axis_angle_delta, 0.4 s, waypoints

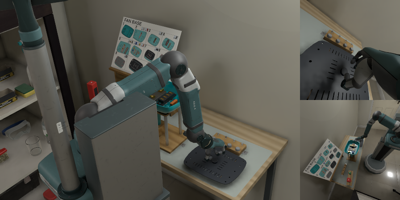R -47 -523 55, -1 -4 -100, -23 -97 4, 23, tips 17 20 107, 17 73 108, 6 43 74. Base. Camera -833 468 1194, 65 -53 -54, -66 -74 -7

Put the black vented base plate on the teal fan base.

position: 0.0 0.2 -3.0; rotation: 0.08 -0.55 -0.83 0.6; gripper: 2.3; thumb: 0.0 0.0 0.0; index: 0.0 0.0 0.0; middle: 0.0 0.0 0.0
base: 0.0 0.0 0.0
